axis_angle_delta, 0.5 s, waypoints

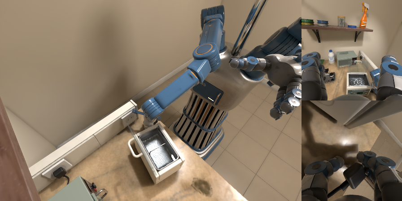R 563 -90 37, -20 -31 -93, -83 -45 33, 32, tips 0 -27 114, 16 18 114, -19 38 119. L 501 215 483, 95 -30 -7, -29 -95 14, 115, tips 0 72 116, 15 -71 117, -15 -71 117. Camera 850 229 729, -43 -46 -78, -74 68 0

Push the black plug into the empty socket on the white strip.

right position: 0.0 0.0 0.0; rotation: 0.31 -0.55 -0.78 0.7; gripper: 5.4; thumb: 0.0 -1.2 0.1; index: 0.0 1.8 0.3; middle: 0.3 0.5 -0.3
left position: 0.1 0.0 0.0
